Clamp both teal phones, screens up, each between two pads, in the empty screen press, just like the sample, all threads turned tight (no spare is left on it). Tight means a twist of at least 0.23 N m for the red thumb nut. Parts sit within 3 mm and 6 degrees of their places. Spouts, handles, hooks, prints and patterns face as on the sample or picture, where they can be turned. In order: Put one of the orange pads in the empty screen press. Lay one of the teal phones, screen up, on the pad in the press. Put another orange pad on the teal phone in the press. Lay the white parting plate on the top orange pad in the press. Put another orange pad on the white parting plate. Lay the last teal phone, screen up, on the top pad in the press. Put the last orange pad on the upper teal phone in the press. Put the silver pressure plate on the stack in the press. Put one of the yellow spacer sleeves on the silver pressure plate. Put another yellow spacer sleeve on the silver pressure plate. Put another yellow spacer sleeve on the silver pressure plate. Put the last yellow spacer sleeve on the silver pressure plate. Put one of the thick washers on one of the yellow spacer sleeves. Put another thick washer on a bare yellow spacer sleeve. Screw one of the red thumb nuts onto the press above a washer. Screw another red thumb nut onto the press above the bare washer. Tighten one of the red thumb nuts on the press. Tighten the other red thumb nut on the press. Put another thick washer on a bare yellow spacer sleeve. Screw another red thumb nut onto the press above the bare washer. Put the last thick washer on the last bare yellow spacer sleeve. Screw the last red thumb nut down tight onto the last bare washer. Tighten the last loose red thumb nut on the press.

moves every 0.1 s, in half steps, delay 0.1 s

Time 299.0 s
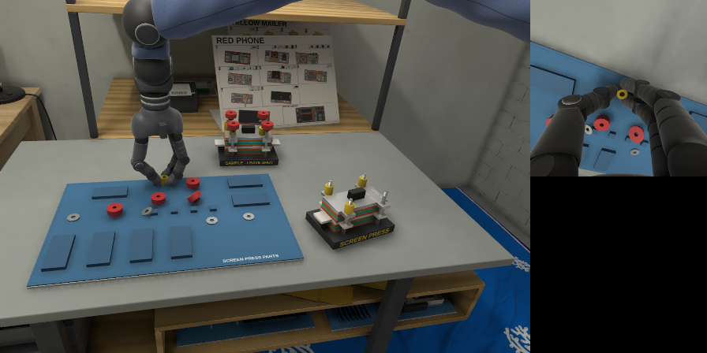C531 R448621444500600500587500549003t500488677i515512677m485515679e549492428

Ri500496499
Ri500497499m500491496
hold
R500494496
R500488496
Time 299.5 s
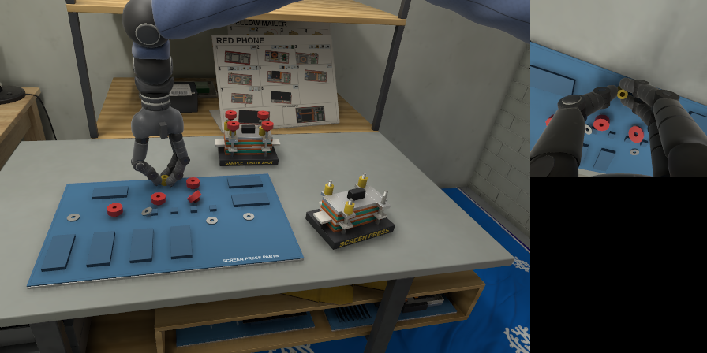C531 R448621444500600500587500549002t500488676i515511677m485515678e549492428

R499472497
R499454497
R501428498
R502406497
R510394494
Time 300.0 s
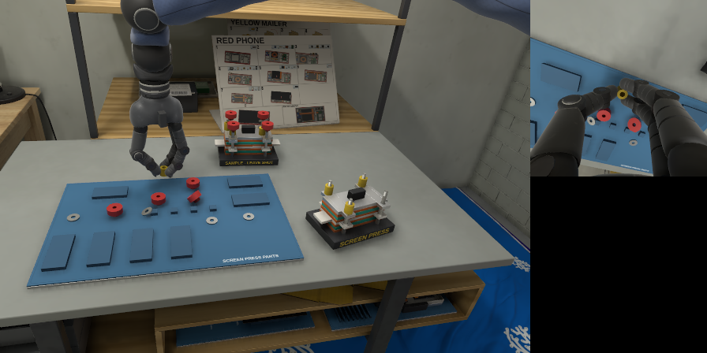C531 R448612444500600500587500549002t500488676i515511677m485515678e550487427

R525392491500502500500e528434495
R547406485
R571426480498504499500
R592452475499504497500
R603476475499504497500
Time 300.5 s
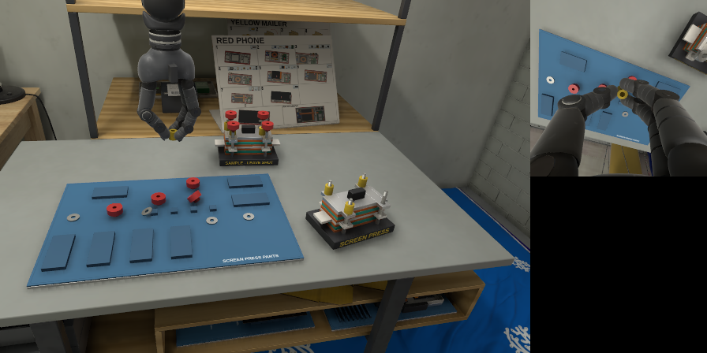C531 R457587441499600500588500547002t500488676i515511677m485515678e563470429

R605490472498504499500
R606498470498504499500
R606500470498504499500
R606500470499506497500e593496522
R608500471499506497500e593496518
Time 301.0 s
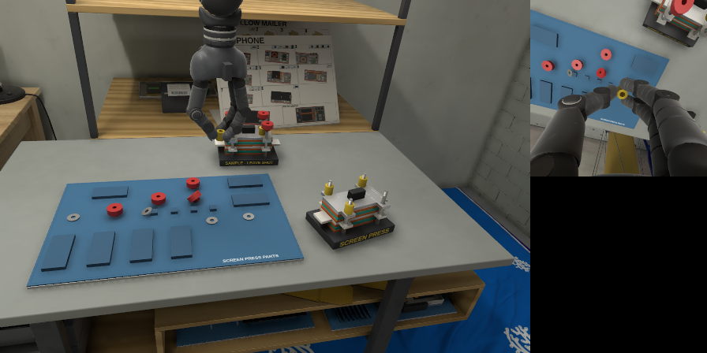C531 R484584435499600501590501544002t500488676i515511677m485515678e590466436

R608498471499504497500e594500516
R608500471498504499500e598506513
R608500471498506499500e600506510
R608500471499506497500
R608498471499504497500
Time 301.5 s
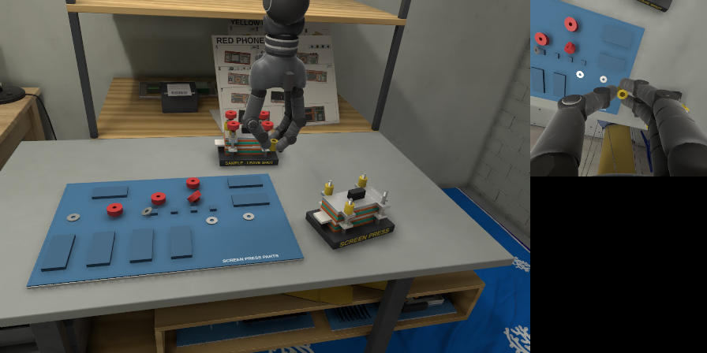C531 R513584427499600501592501540002t500488676i515511677m485515678e616465440

R606500470499504497500
R605500472498506499500e603514496
R607500473e602514490
R608504471499504497500m500490496e604520489
R603506471499504497500e601526488
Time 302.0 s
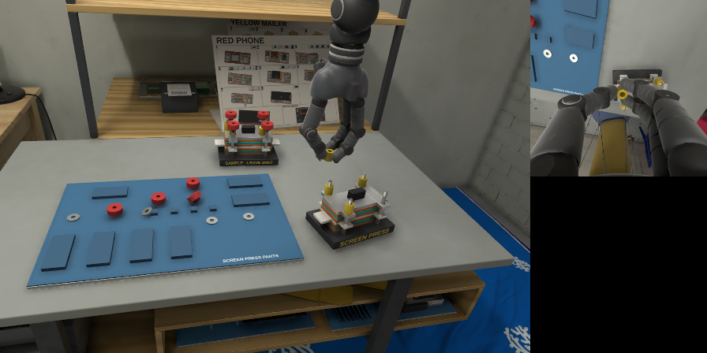C531 R541585420499600501593501536002t500488676i515511677m485515678e643467439

R597510474e597528486
R583508478499502497500e586528486
R568508481499502497500e570526486
R547506485e551520490
R528504491
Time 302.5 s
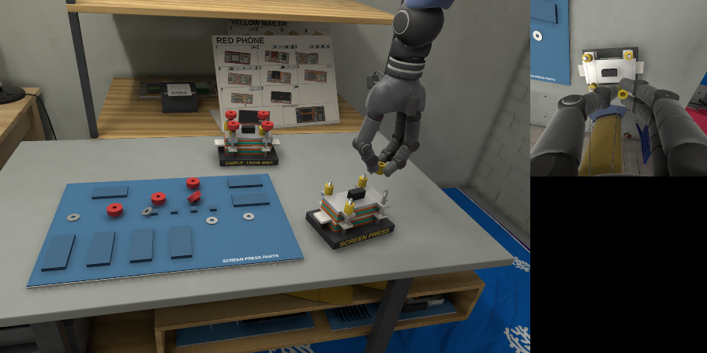C531 R565587414500600500594500533001t500489676i515510677m485514678e666473435

R515500494
R507500495
R502498497500502500500
hold
hold
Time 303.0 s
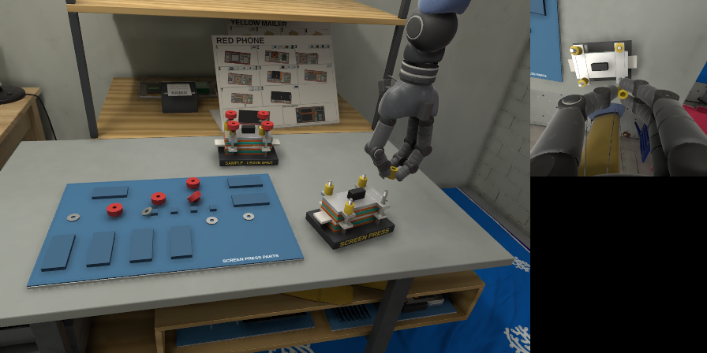C531 R569588413500600500594500533001t500489676i515510677m485514678e670475434

hold
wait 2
R500506496
R498516495
R497526496
R497528498
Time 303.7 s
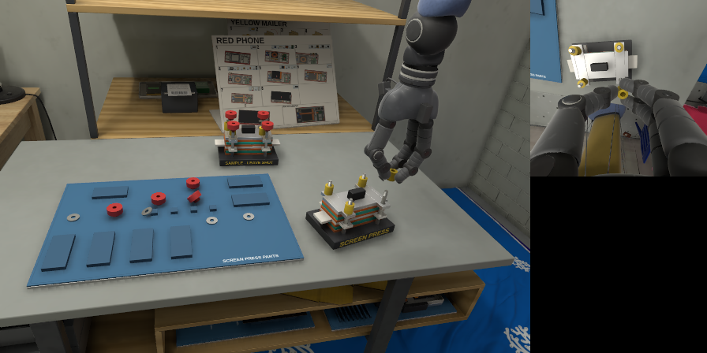C531 R569590413500600500595500533001t500489676i515510677m485514678e670476434

R497522496
R498514495
hold
R499500497
hold
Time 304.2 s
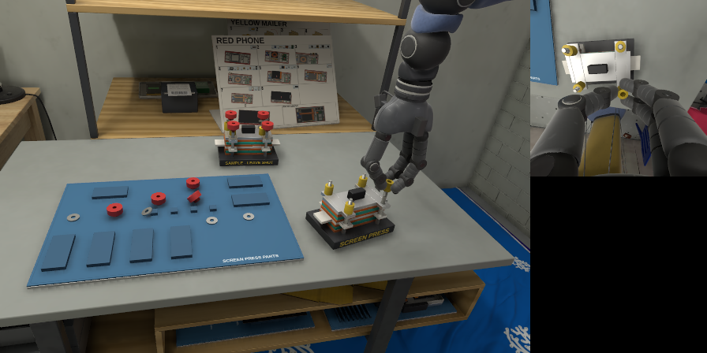C531 R569595413500600500595500533001t500489676i515510677m485514678e668479436

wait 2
R499500497
R499504497
R499508497
R499508497e504504500
R499508497t500507498i500499500
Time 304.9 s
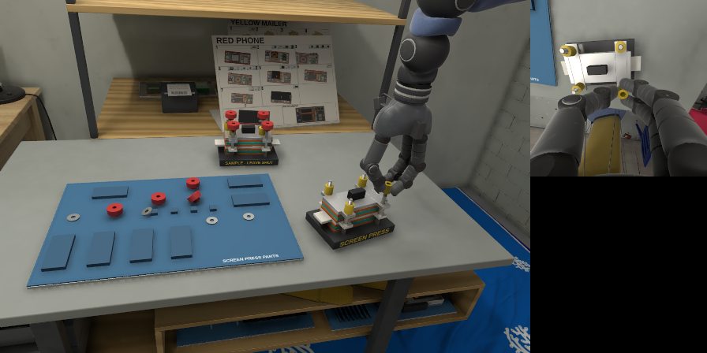C531 R568597413500600500595500533001t500489676i515510677m485514678e668479436

R499508497
R499510497
R501510498
R501508498
R499508497
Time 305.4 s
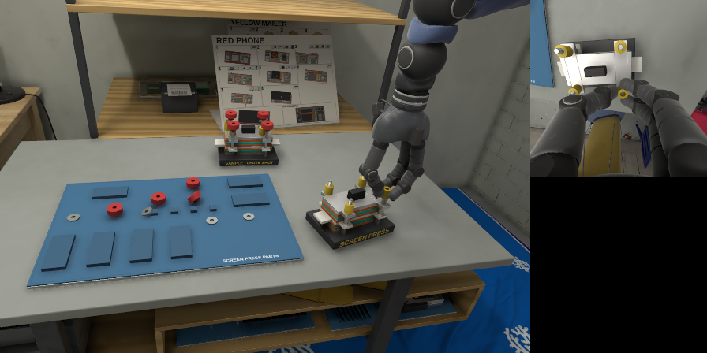C531 R569600413500600500595500533001t500489677i515511677m485514678e667480437

R497508496
R499508497
R499508497
R499508497
R499508497
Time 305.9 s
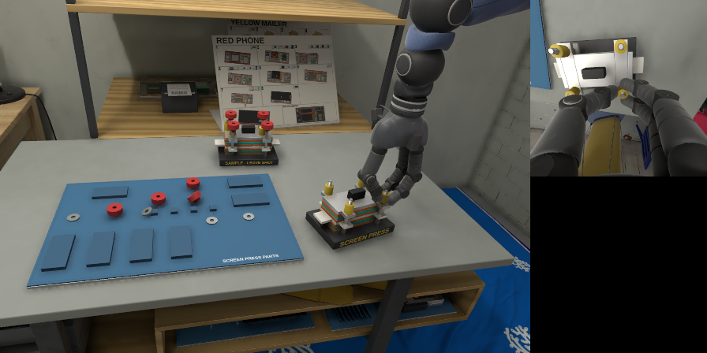C531 R568603413500600500595500533001t500489677i515511677m485514678e667482437

R499506497
hold
hold
R501500498t500503498m500495498
R501498498t500499500i500499500m500499500
Rt500499500i500502500m500501500
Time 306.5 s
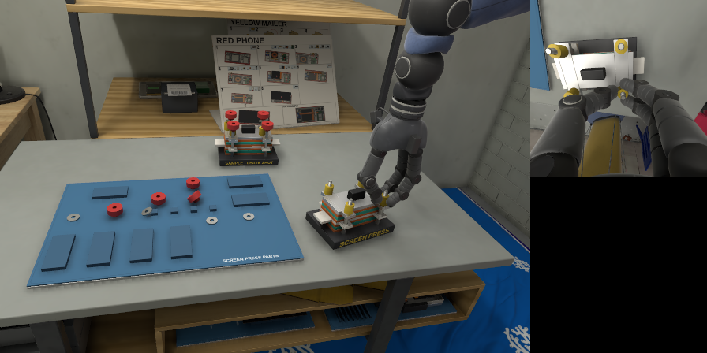C531 R568604413500600500595500533002t500488676i515511677m485514678e666483438

R499496497t500498500i500504500m500503500
R499488497t500496500i500505500m500504500
R499478497t500490500i500510501m500508500
R500460496t500492500i500510501m500508500e513480489
R500444496m500506500
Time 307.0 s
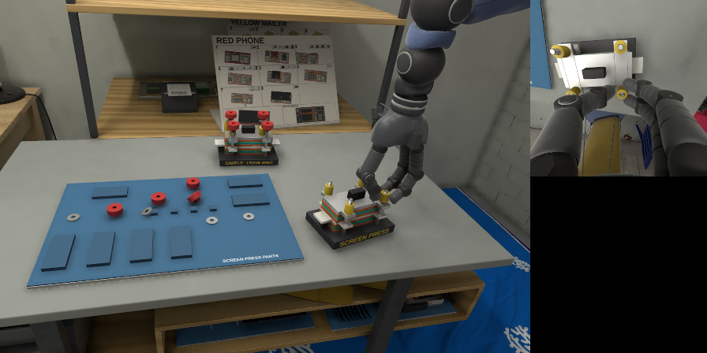C531 R568601413500600500595500533016t500481677i515518678m485521678e667482437

R499436497i500502500m500499500
R499442497i500499500m500496500
R499458497
R497472496
R499486497
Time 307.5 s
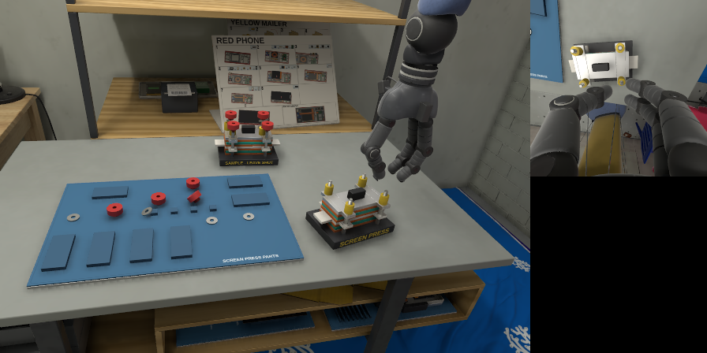C531 R568588413500600500595500533021t500478677i515521678m485521678e670475434

hold
hold
hold
Rt500497501i500503501m500504501
Rt500480506i500520505m500520505
Rt500459507i500545506m500539506
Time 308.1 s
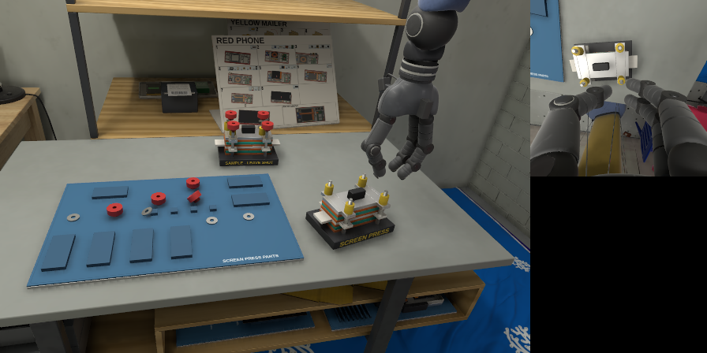C531 R568587413500600500595500533024t500476677i515523679m485523679e670475434

Rt500443500i500554501m500557500
Rt500451495i500549495m500551495
Rt500472494
Rt500485495i500514496
Ri500505498
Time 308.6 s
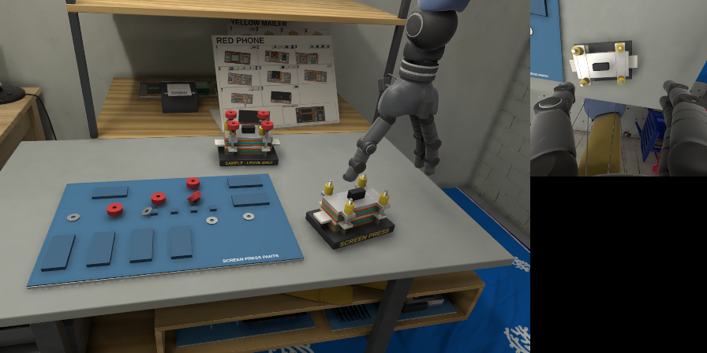C531 R568587413500600500595500533152t500412678i515588679m485588679e670475434

Rt500496498
R492498498t500509500i500493500m500492500
R480498498t500513500i500488499m500488499
R457498499500502500500t500512500i500489499m500490499e457486511
R429496500500504500500t500509499i500490499m500491499e427478516
